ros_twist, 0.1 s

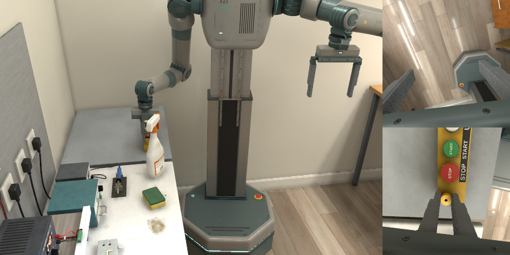R 188 -407 65, 2 -1 -100, -6 100 -1, 21. L 501 305 443, 0 0 -100, 0 -100 0, 128. Base. Camera 1694 -130 948, -88 -4 -48, -4 100 -1

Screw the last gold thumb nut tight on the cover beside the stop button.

right_twist: {linear: {x: 0.000, y: 0.000, z: 0.000}, angular: {x: 0.00, y: 0.02, z: -0.04}}
right_gripper: {position: 0.036}
left_twist: {linear: {x: 0.000, y: 0.000, z: 0.000}, angular: {x: 0.00, y: 0.00, z: 0.00}}
left_gripper: {position: 0.128}
cmd_vel: {linear: {x: 0.000, y: 0.000}, angular: {z: 0.00}}
